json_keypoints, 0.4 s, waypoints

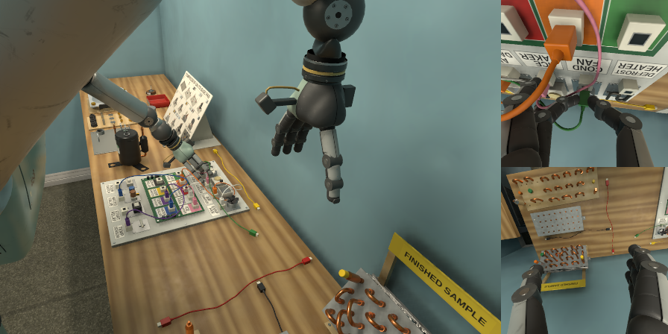R 539 -148 523, 0 0 -100, 0 100 0, 126, tips 0 -75 145, 23 74 147, 0 74 147, -23 74 147. L 546 615 62, 60 -5 -80, -1 100 -7, 9, tips 0 13 142, 23 -72 148, 0 -13 145, -23 -72 147. Base. Camera 262 -539 807, 34 78 -53, 92 -38 5
{"right": {"points": [538.6, -148.0, 642.7, 538.5, -221.0, 522.7, 538.6, -74.9, 522.7], "thumb": [0.0, -75.3, 145.1], "index": [23.0, 73.6, 146.7], "middle": [0.0, 73.6, 146.7], "ring": [-23.0, 73.6, 146.7]}, "left": {"points": [473.9, 620.4, 157.5, 546.1, 629.1, 60.9, 546.5, 600.4, 62.9], "thumb": [0.0, 13.0, 142.4], "index": [23.0, -71.6, 147.6], "middle": [0.0, -13.4, 145.2], "ring": [-23.0, -72.3, 147.4]}, "base": [0.0, 0.0, 0.000]}

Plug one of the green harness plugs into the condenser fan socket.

{"right": {"points": [540.1, -147.5, 642.0, 539.7, -220.7, 522.0, 539.9, -74.6, 521.9]}, "left": {"points": [469.0, 623.5, 141.8, 543.8, 625.8, 47.4, 544.0, 605.9, 49.2], "thumb": [0.0, -23.8, 115.7], "index": [23.0, -77.1, 145.0], "middle": [0.0, 40.0, 95.6], "ring": [-23.0, -75.9, 145.8]}, "base": [-0.1, 0.0, 0.000]}
